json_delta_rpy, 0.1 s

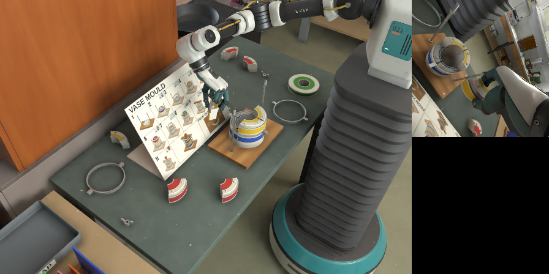R 385 -453 217, 30 8 -95, -32 95 -2, 25, tips 16 26 124, 24 66 125, 6 66 125, -10 43 56, -22 42 51. Base. Camera 1234 150 1148, -55 -42 -72, -60 80 0

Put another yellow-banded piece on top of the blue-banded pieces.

{"arm": {"position": {"x": -17.0, "y": 7.3, "z": -3.8}, "rotation": {"roll": -0.6, "pitch": 0.7, "yaw": 6.4}, "grip": 0.11}}
